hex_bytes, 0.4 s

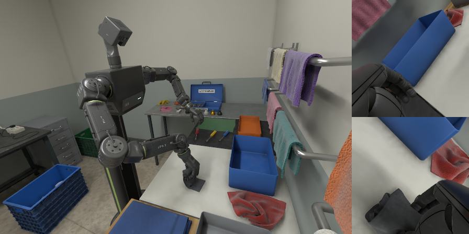R 22 582 656, -24 97 8, 90 25 -35, 10, tips 13 25 105, 18 49 105, 4 47 105, -11 43 103, -24 43 92. L 102 475 1027, 13 99 -11, -73 17 66, 36, tips 13 -15 105, 18 -64 105, 4 -64 105, -11 -64 102, -23 -65 92. Base. Camera 1447, -4 38 93, 100 9 0

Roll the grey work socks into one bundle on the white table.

80490D7E5A5F8007FBFFF7FD80C8038008008008008008008008008008008008008008008008008008008D4800800800800800800800800800800800800800800800800800800
